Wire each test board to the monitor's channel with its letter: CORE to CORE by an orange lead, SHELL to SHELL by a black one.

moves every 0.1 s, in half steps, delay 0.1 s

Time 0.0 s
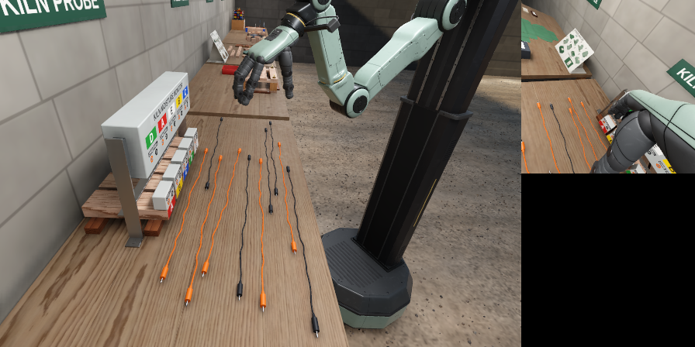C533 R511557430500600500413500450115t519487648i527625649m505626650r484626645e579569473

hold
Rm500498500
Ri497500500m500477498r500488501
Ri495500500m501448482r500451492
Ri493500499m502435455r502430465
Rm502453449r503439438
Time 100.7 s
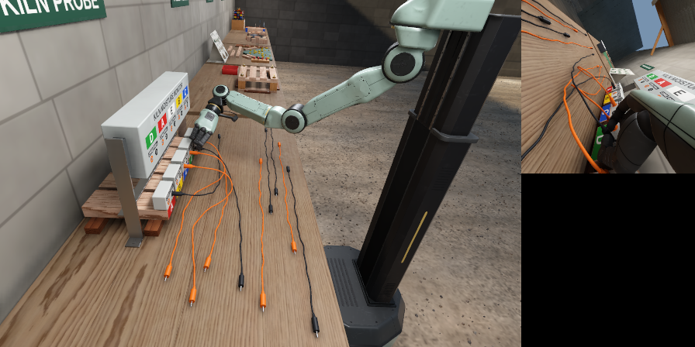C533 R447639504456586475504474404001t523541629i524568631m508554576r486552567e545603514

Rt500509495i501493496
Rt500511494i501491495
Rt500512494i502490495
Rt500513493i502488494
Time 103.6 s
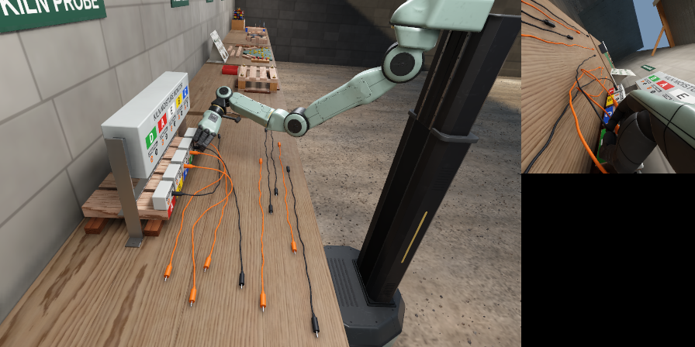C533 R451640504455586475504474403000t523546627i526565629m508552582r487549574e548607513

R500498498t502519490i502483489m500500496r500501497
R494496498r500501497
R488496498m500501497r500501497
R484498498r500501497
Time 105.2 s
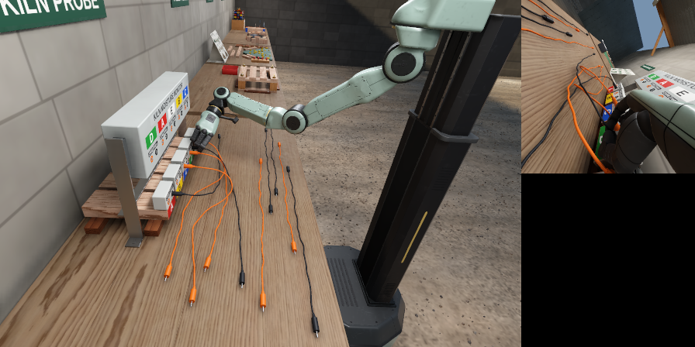C533 R448641504455586475504474404000t525546626i526566629m508553579r487550570e545604514

R502496498t497488503i498512502m500499509r500498508
R504494500t498490502i498509501r500499506
R506492502t499497501i498505501r500500503
R506488502t499500500i499500500
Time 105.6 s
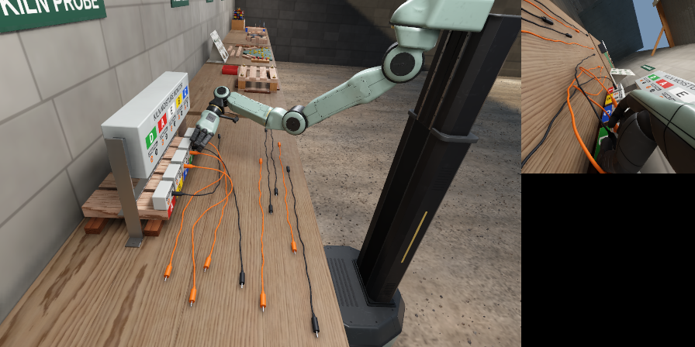C533 R449640504455586475505474404012t522534629i524578631m508552589r487548579e546605514

R512482502500502500500i500498500
R520480503500506500500
R532478503502512498500t500501500
R540476503502516498500t501501500
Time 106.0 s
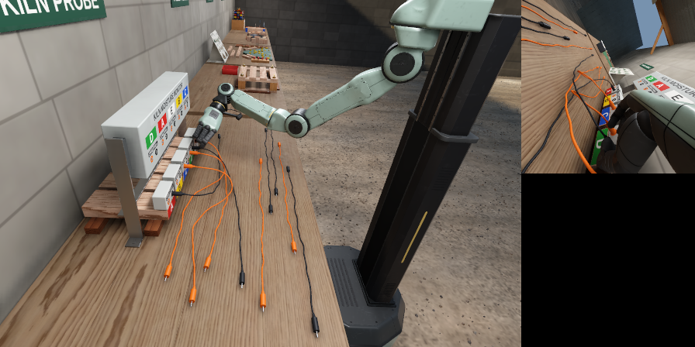C533 R452636505455586477501475403011t521535629i523577631m508552590r487548579e549608513

R548480501502522498500
R552486501504526496500
R554490503504530496500
R556494505504532496500
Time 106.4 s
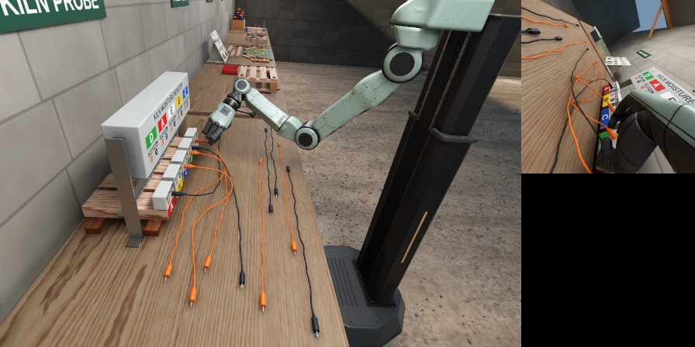C533 R463632506453588488483478404010t522536629i523577631m508552590r487548580e560619510

R556498505504532496500
R556500505504532496500
R554504507504532496500
R552508507504532496500
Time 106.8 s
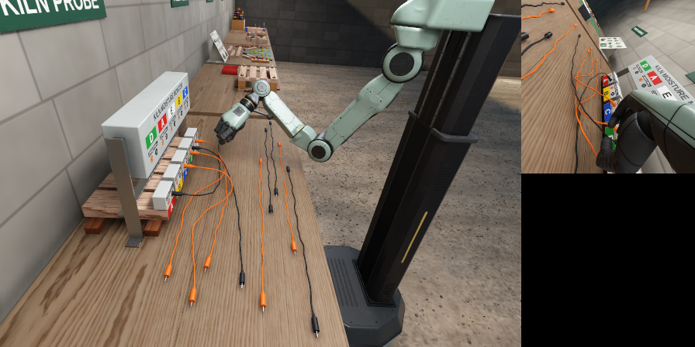C533 R476632508454589503459481411010t522536629i523577631m508552590r487548580e574629504

R552510505504532496500
R552510505504532496500
R548512505506532496500
R546514505506532494500
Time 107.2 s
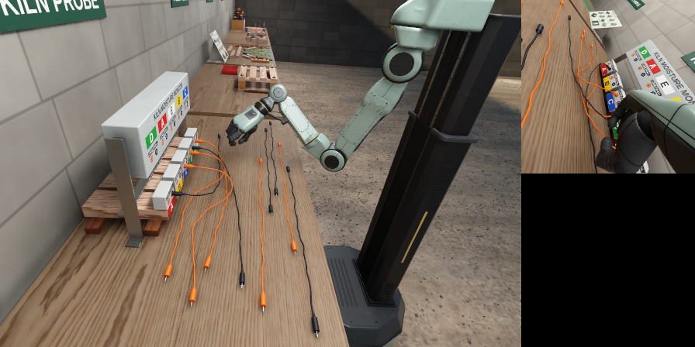C533 R487634510459590516437485424010t522536629i523577631m508552590r487548580e587635497

R544516507504532496500
R542518507504532496500
R540518505506532496500
R538518505506532496500
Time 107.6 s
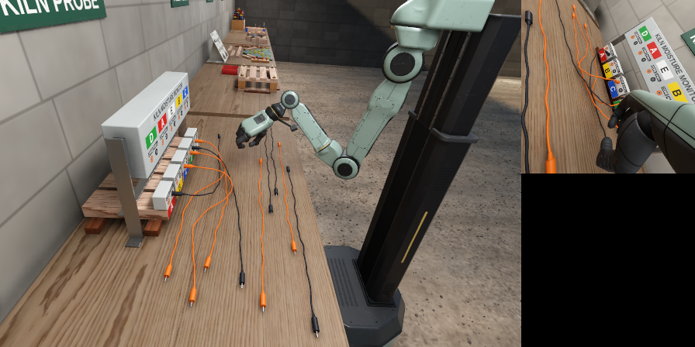C533 R497637512468590529420490441010t522536629i523577631m508552590r487548580e598639490

R536518507504534496500
R534518507504534496500
R530516507506532496500
R528516507506532496500
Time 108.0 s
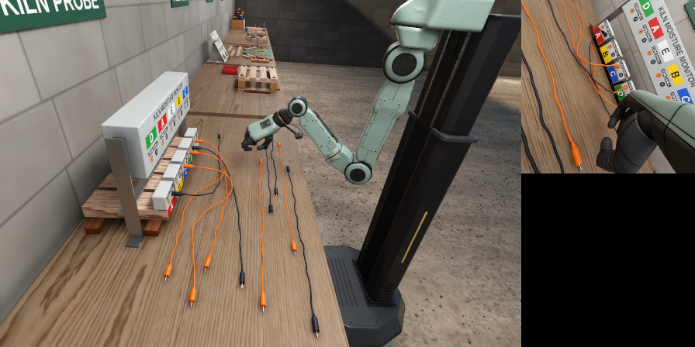C533 R506641514479590539407494463010t522536629i523577631m508552590r487548580e608641485

R524514507506532496500
R520514509506532494500
R516512508504530496500
R512510506504526498500
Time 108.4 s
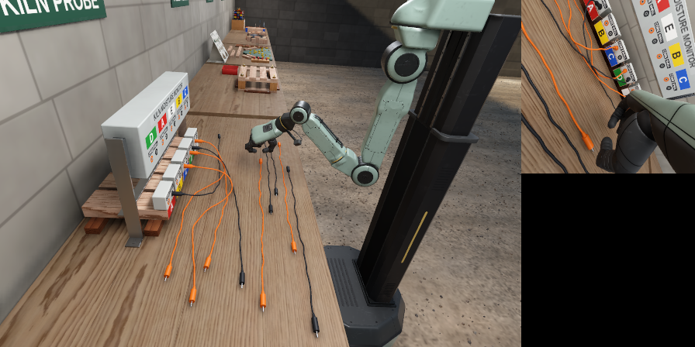C533 R511644516492588546401498487010t522536629i523577631m508552590r487548580e614641483

R508506504504518498500
R506504502502510498500
R502502500500506498500
hold
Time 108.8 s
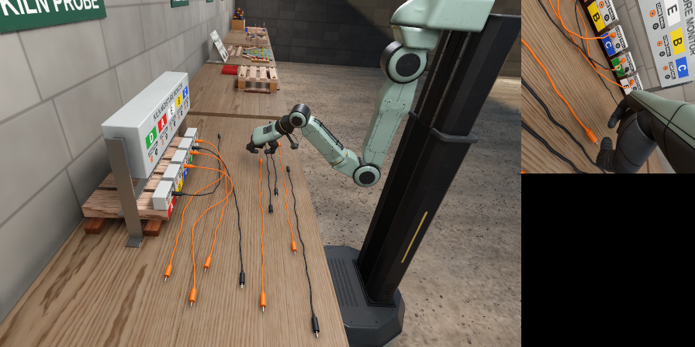C533 R513646517499588548400499500010t522536629i523577631m508552590r487548580e614641482

R500500500
hold
hold
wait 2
R500518500502498500500
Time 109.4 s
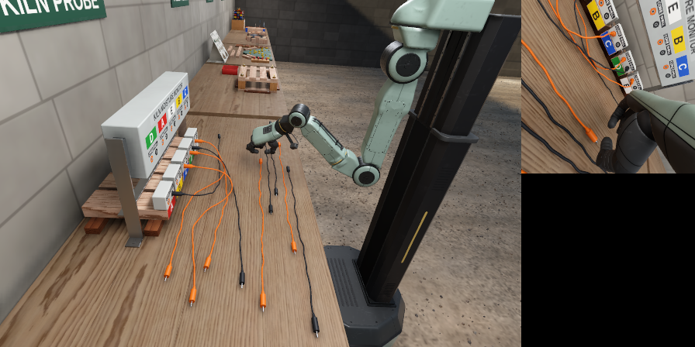C533 R513646517500588548400500500010t522536629i523577631m508552590r487548580e614641482

R500538500
R500548500500496500500
R500548502t500501500i500498500
R500536502t500504500i501495500
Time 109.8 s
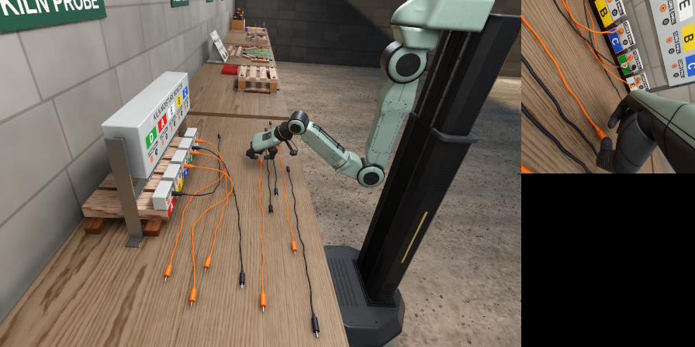C533 R513654517499587548400500498010t522536629i523577631m508552590r487548580e618641482

R500522500
R500510500i501495500
Ri500495500
Rt500501500
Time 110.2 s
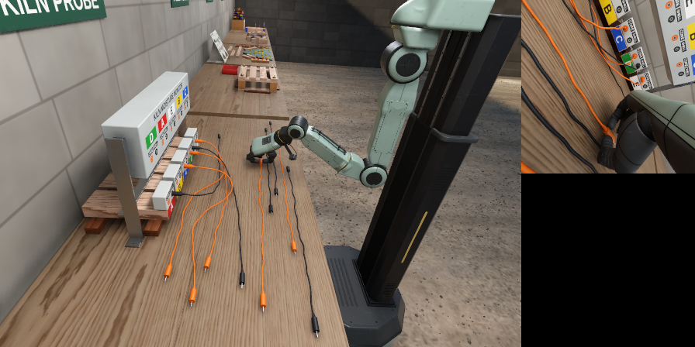C533 R513657518498587549400499498004t522540629i524572630m508552590r487548580e621641481

Rt500502500i500496501
Rt500504500i500500501
Rt501504498i501496499m500500499r500500499
Rt501508495i502492495m500500496r500500497
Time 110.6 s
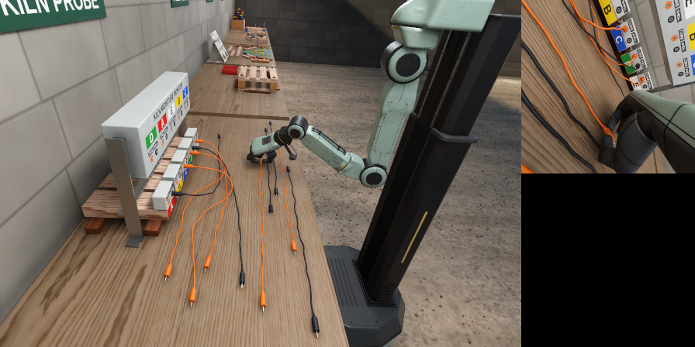C533 R513657517498587548400499498001t522541629i524570631m508552590r487548580e621641481

Rt502512493i503487493r500500496
Rt501511494i502488494m500500496
R502502500t501511495m500500496r500500497
R502498498t501510495i501489495m500500496r500500497
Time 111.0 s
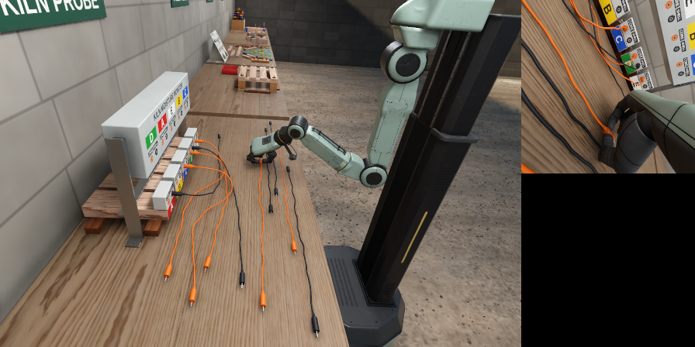C533 R513657518498588548400499498000t522542628i525570630m508552585r487548576e621641481

R500484498502498498500m500500496r500500497
R500468494500496500500t501508496i501491496m500500496r500501497
R498458484498490500500t501505498i501495498m500500496r500501497
R495452472498484500500t501504498i501496498m500500496r500501497
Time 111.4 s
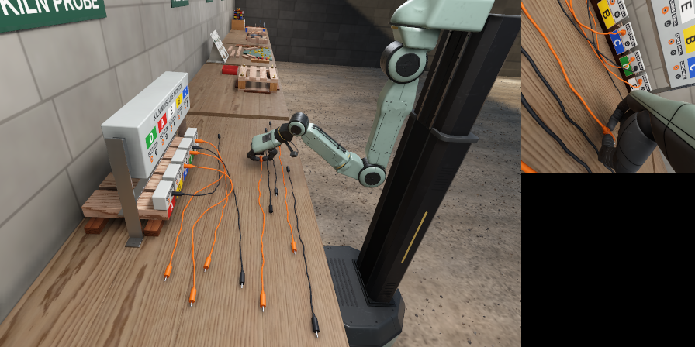C533 R513653516498587548400500495000t522541628i524569630m508553580r487549572e620641481

R489454458498476502500i501496498m500501497r500501497
R485460448496468502500
R481466445494466502500i500495498m500501499r500501498
R478468443494466502500t501505498i501494497r500502499
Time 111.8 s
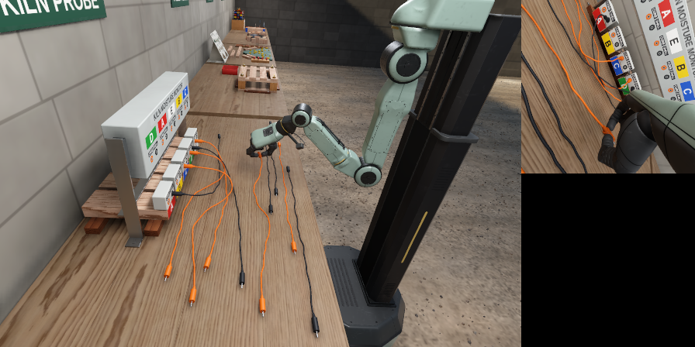C533 R510643506487588545403498475001t523541628i525569630m508553576r487550568e616641482

R474474441494464502500t501506497i501493497
R470478441494464502500t501508496i502493496
R466482443494464502500t501509496i502492496
R462484443494464502500t501510496i502491495
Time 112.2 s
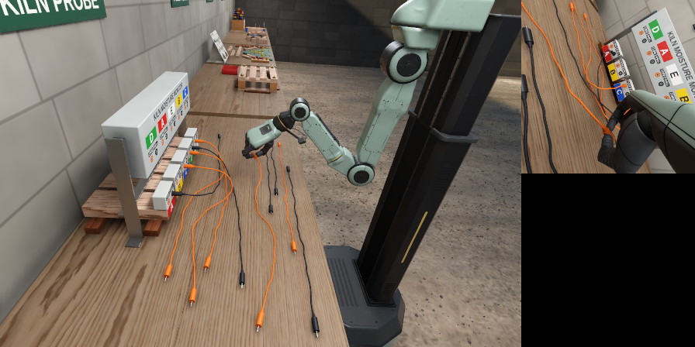C533 R503638493475589537413496450001t523541628i525569630m508554576r487552568e609641483

R460488443494464502500
R458490443494464502500t501510496i501490495
R454492443494464502500
R452494443494466502500
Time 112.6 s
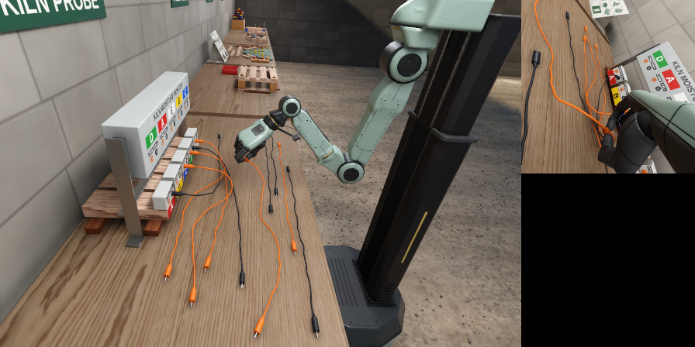C533 R494635480465590525430493429001t522541629i525569631m508554576r487552568e599639484

R450496443494466504500
R448498443494464504500
R446500443494464502500
R443502444494464502500
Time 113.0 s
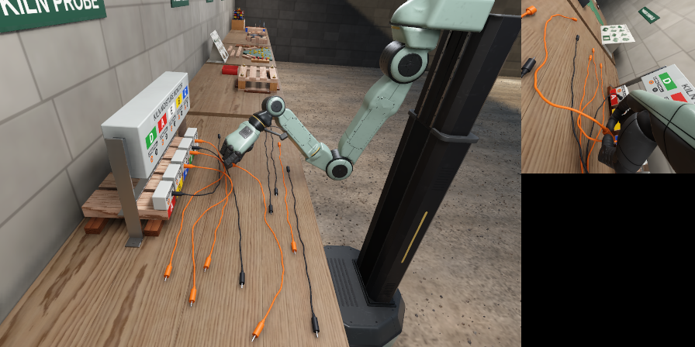C533 R482634467458590512452489413001t522541629i525569631m508554576r487552568e587636484

R441504444494464502500
R441504444494466502500
R440504442494466504500
R439506444494466504500
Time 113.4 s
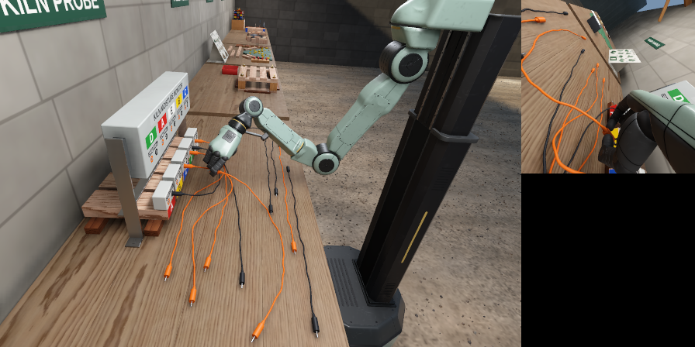C533 R469635453456590497477485404001t522541629i525569631m508554576r487552568e573631484

R441508452494470502500
R445510461496474502500
R453514473498482502500
R462516485498490502500
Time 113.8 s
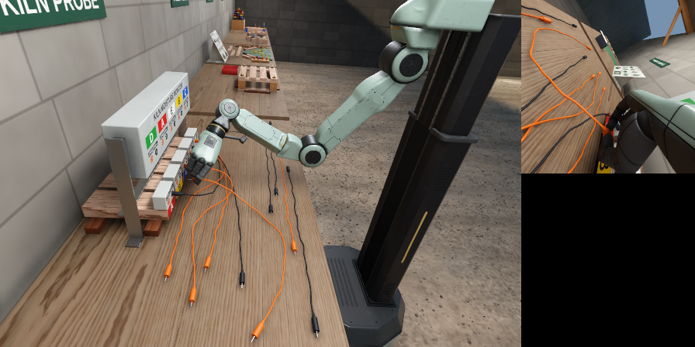C533 R457637443457589484499482402001t522541629i525569631m508554576r487552568e558622482

R474514495
R486508500
R494504500t502509496i501491495
Rt502505498i501494497r500500499
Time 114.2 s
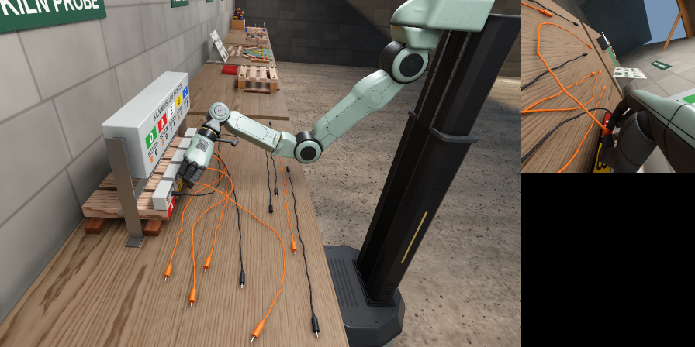C533 R452639441457589483501481402001t522541629i525569631m508554576r487552568e553618482

Rt502504498i501495497
Ri501495497
hold
Rt500505498
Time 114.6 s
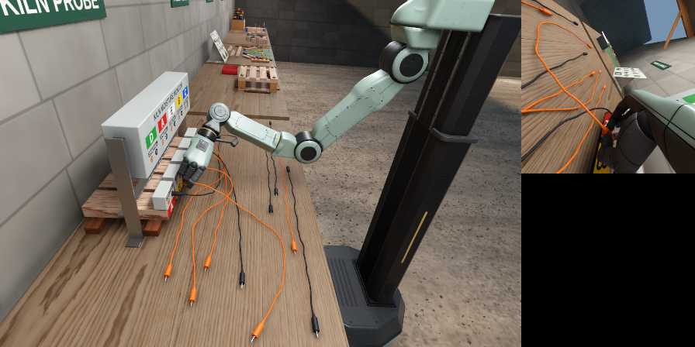C533 R452640441457589483501481402001t523541629i525568630m508554576r487552567e553618482

hold
hold
R496498502500500504500t501507497i501494497r500500501
R494498504500498510500
